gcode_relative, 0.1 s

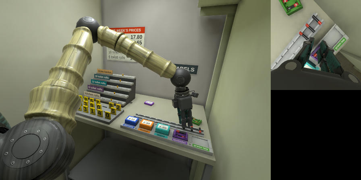R 243 -767 920, -7 -25 -97, -97 24 0, 22. Camera -212 -368 1249, 92 -26 -30, -26 -96 4

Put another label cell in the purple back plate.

G91 G1 X3.6 Y-2.8 Z-0.3 A0.0 B0.0 C4.1 S22.2
